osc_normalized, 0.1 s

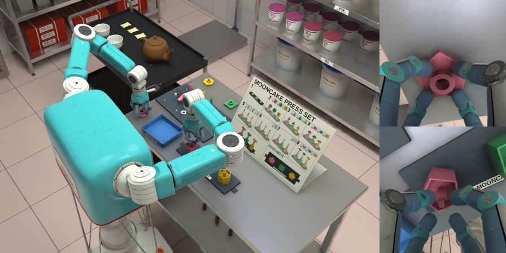R 403 -26 94, -1 0 -100, -93 -37 1, 24, tips 0 -19 123, 19 0 123, 0 19 123, -19 0 123. L 339 314 22, 0 0 -100, 61 -79 0, 33, tips 0 23 123, 23 0 123, 0 -23 123, -23 0 123. Base. Camera -262 -998 1339, 39 59 -71, 83 -56 -1

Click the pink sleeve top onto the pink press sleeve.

[0.082, -0.072, 0.019, 0.000, 0.000, 0.000, 0.58, 0.000, 0.000, 0.000, 0.000, 0.000, 0.000, 0.000, 0.000, 0.000, 0.000, 0.000, 0.000, 0.000, 0.000, 0.000, 0.000, 0.000, 0.000, 0.48, 0.000, 0.000, 0.000, 0.000, 0.000, 0.000, 0.000, 0.000, 0.000, -0.006, 0.000, 0.002, 0.000, 0.000, 0.000]
